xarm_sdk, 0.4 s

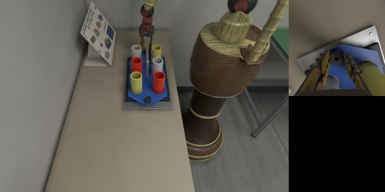R 481 -192 78, 1 0 -100, -94 35 0, 37. Base. Camera 508 909 895, -1 -64 -77, -100 1 1
arm.set_servo_cartesian([480.6, -191.9, 78.5, -179.7, 0.2, -110.5])
arm.set_gripper_position(236)
base.move(0.0, 0.0, 0.0)

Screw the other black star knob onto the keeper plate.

arm.set_servo_cartesian([480.8, -191.5, 77.9, -179.5, 0.7, -163.6])
arm.set_gripper_position(185)
base.move(-0.1, -0.1, 0.0)
